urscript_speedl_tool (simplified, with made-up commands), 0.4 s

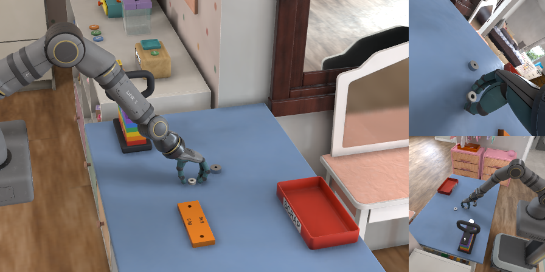R -18 1067 1528, 0 100 0, 97 0 26, 31, tips 13 18 105, 20 61 106, 5 61 105. Base. Camera 1081, 1 52 85, 100 -2 0

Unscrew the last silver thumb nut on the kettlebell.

speedl(in_tool([0.039, -0.021, -0.050, 0.00, 0.00, 0.00]), a=5)
rq_move(139)
set_thumb([0.000, -0.010, 0.000])
set_index([0.000, 0.011, 0.000])
set_middle([0.000, 0.012, 0.000])
set_base([0.000, 0.000, 0.000])
